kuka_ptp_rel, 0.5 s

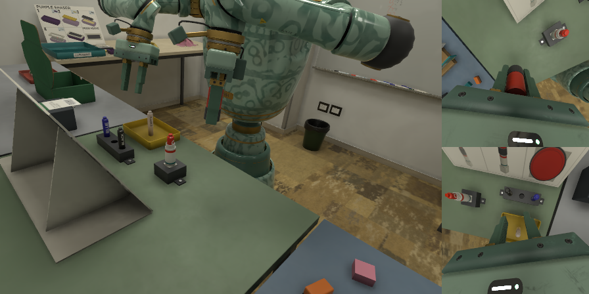R joints 94 30 -89 114 -142 97 32, 494 -66 180, 32 13 -94, 39 -92 1, 34. L joints 90 52 -74 107 -143 118 142, 522 272 219, 18 5 -98, -75 -64 -17, 30. Torso joints 284. Base. Camera 883 601 420, -67 -56 -48, -67 73 9

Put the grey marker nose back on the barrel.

R: PTP_REL {A1 0.19, A2 3.59, A3 -0.14, A4 2.44, A5 -0.49, A6 0.60, A7 0.83}
L: PTP_REL {A1 -4.68, A2 -15.20, A3 -1.53, A4 -8.62, A5 0.13, A6 1.26, A7 7.53}
L: GRIP(0.4)
